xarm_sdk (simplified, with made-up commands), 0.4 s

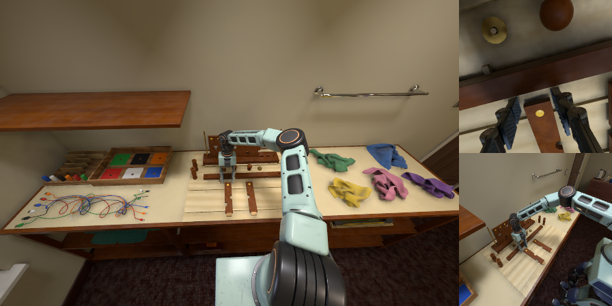R 548 119 45, -23 0 -97, 0 -100 0, 48. Base. Camera 2 131 814, 71 -3 -71, -4 -100 0
arm.set_servo_cartesian([548.2, 119.0, 45.0, -180.0, 13.1, -0.2])
arm.set_gripper_position(297)
base.move(0.0, 0.0, 0.0)

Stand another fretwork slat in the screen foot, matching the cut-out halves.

arm.set_servo_cartesian([548.2, 119.0, 37.0, -180.0, 12.9, -0.2])
